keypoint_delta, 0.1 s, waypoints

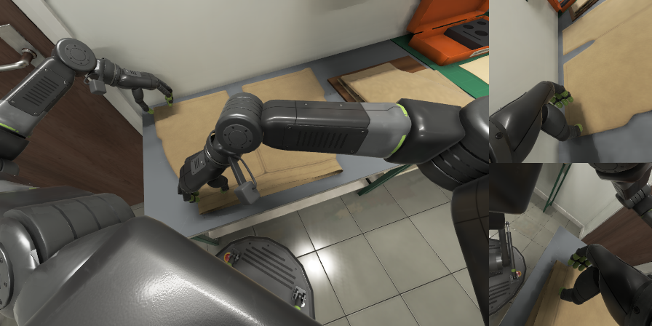R -118 396 141, 0 100 0, -97 0 -24, 51, tips 15 14 124, 21 80 125, 4 80 125, -12 81 122, -27 82 109. L -323 403 457, 0 100 0, -85 0 -52, 51, tips 15 -14 124, 21 -80 125, 4 -80 125, -12 -81 122, -28 -82 110. Base. Head 29 52. Camera 451, -7 87 48, 100 8 0

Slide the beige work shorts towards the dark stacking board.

R491514495494500501502500503t500501500i500498500m500499500r500500500l500500500 L500508500496500498504500502t500500500i500501500m500501500r499501500 B500500500
